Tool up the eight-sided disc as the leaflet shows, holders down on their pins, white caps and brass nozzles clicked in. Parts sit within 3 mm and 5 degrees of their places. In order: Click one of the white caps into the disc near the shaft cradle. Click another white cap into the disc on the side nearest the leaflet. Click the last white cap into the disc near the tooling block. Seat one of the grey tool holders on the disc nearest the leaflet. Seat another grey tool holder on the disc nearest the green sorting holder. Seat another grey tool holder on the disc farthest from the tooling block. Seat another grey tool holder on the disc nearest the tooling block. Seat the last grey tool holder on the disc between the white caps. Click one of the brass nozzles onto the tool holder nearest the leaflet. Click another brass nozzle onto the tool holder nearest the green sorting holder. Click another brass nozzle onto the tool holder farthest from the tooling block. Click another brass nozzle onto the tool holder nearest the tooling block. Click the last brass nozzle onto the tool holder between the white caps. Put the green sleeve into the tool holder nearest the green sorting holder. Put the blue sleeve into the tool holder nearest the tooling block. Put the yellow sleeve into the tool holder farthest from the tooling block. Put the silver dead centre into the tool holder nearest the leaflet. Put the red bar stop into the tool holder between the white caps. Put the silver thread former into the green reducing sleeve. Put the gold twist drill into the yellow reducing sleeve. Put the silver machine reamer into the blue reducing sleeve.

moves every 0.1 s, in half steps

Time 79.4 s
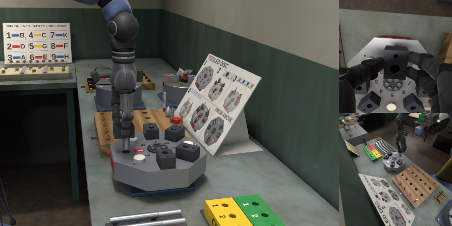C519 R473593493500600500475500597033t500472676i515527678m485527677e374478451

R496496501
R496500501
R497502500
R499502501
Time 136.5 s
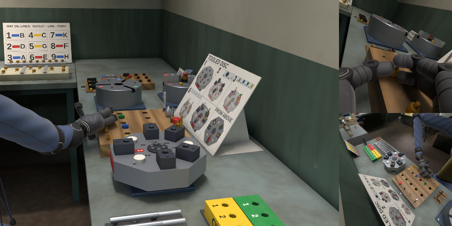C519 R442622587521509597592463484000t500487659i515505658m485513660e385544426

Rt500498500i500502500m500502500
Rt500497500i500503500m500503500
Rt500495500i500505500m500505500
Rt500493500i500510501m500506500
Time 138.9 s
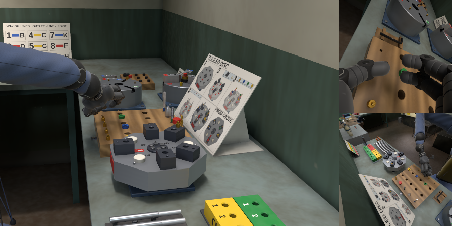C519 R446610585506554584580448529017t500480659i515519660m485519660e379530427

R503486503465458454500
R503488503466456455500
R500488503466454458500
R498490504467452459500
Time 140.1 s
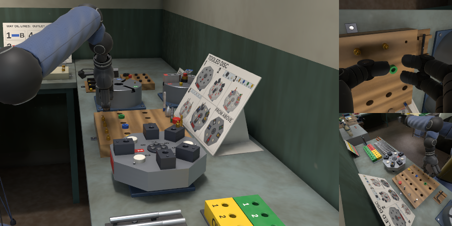C519 R446607585498590544487456589017t500480659i515519660m485519660e420547444

R496498504497496500500
R497498503497496500500
R499498501496496498500
R497496503497496497500
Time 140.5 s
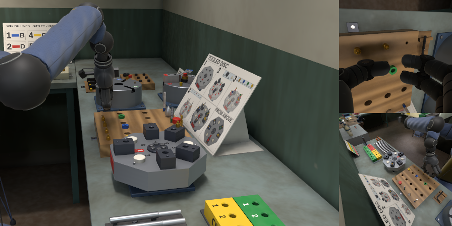C519 R446607586497590542484458589017t500480659i515519660m485519660e423551447

R497496503497496497500
R496496501497494497500
hold
R497496503499496499500
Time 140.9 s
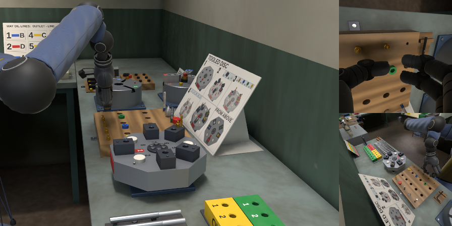C519 R446607586497591541480459589017t500480659i515519660m485519660e425553448

R499496501496496498500
R497498500496496498500
R499498499499496499500e486478491
R497496497499496499500e477456481
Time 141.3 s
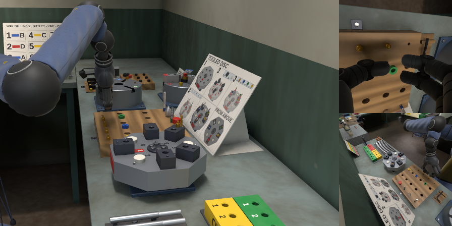C519 R447607585497592540477461589017t500480659i515519660m485519660e427555450

R496496496e475450485
R497498500497496497500e479444489
R498496504497494497500e482434495
R497496508497494497500e486436500
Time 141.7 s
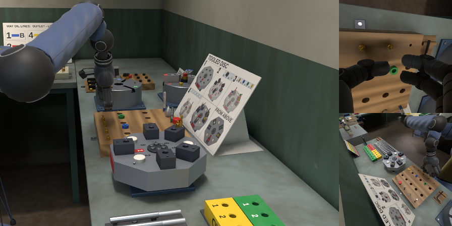C519 R446607585497592538473463589017t500480659i515519660m485519660e425547449

R495494510497494497500e490446501
Re496466504
R498498504499496499500
R500498503499496499500
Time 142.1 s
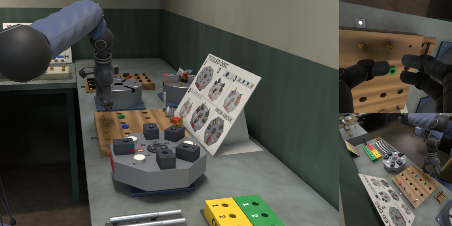C519 R446607585497593536469465589017t500480659i515519660m485519660e424537450

R498496504499496499500
R498496504497496497500
R497498503497496497500
R497496503494490497500e498466507
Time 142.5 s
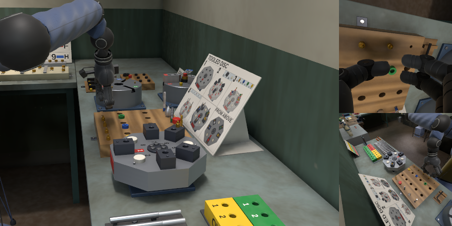C519 R446607586498594534466467588017t500480659i515519660m485519660e423531451

R497496503490480495500e496420525
R496496504487474493500
R494496505487472493500
R494496503486470491500
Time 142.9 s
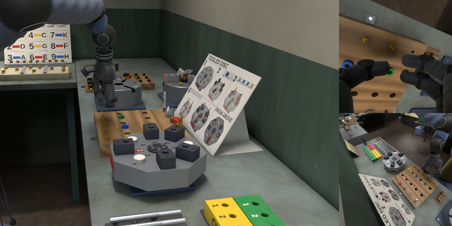C519 R446607586497597524448478582017t500480659i515519660m485519660e423511459

R496496501480462491500
R494498505478452491500
R493500507476444492500
R491500505478438494500e523436583
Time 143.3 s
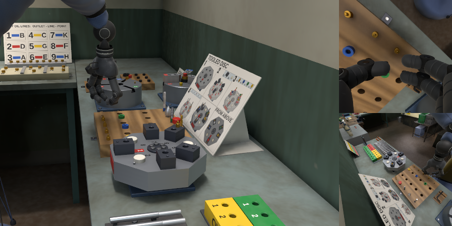C519 R445607587497600506420494560017t500480659i515519660m485519660e426489477

R490502504486434497500e521470554
R489506502494430500500e513492526
R489508502500436500500
R489506502501444499500
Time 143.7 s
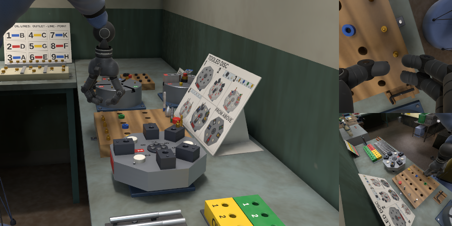C519 R443609587497600501401497515017t500480659i515519660m485519660e428484486

R490506504500456500500
R491504503500468500500
R494502503500482500500
hold
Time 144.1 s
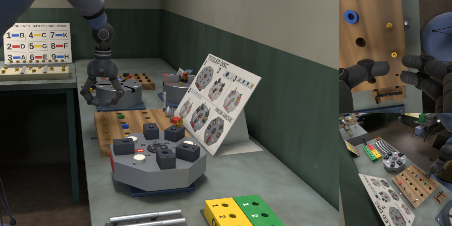C519 R442611588497600500400497495017t500480659i515519660m485519660e429483488

hold
R500510506500500500500t500502500i500499501m500498500
R501524510t500505500i500495501m500495500
R500530508m500495500
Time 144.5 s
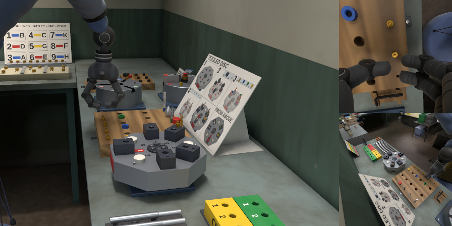C519 R443614589496600499400496494011t500482659i515517661m485516660e431483490

R497526503t500505500i500494500m500495500
R497518500t500501499i500498499m500498499
R497514500t500508495i500493496m500493496
R497508500t500501499i500497499m500498499
